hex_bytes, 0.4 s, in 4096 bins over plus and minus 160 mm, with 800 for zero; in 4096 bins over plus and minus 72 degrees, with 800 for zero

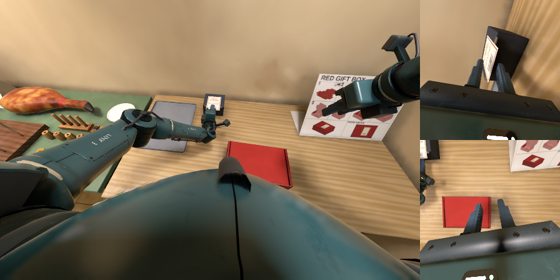R 337 262 283, 5 88 46, 100 -8 4, 31. L 14 526 578, 12 18 98, -2 98 -17, 27. Base. Head 7 55. Camera 606, 0 81 58, 100 0 0

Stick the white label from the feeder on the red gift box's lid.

800800800800800800B8F800800800800800800FDC800800800800800
